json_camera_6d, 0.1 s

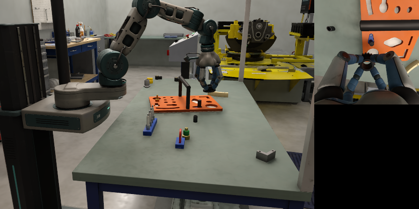R 242 -90 1316, 10 94 33, 65 -31 70, 33, tips 0 -25 156, 27 0 157, 0 27 157, -25 0 157. Base. Camera 436, 0 -95 -30
{"arm": {"position": [0.242, -0.090, 1.316], "rotation": [-0.757, -0.140, 0.639, 0.646, -0.313, 0.696], "gripper": 0.033, "thumb": [0.000, -0.025, 0.156], "index": [0.027, 0.000, 0.157], "middle": [0.000, 0.027, 0.157], "ring": [-0.025, 0.000, 0.157]}, "base": [0.000, 0.000, 0.000]}

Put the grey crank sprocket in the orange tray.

{"arm": {"position": [0.262, -0.094, 1.343], "rotation": [-0.763, -0.155, 0.627, 0.642, -0.296, 0.707], "gripper": 0.018, "thumb": [0.000, -0.004, 0.145], "index": [-0.008, 0.001, 0.136], "middle": [0.002, -0.009, 0.135], "ring": [0.007, 0.001, 0.137]}, "base": [0.000, 0.000, 0.000]}
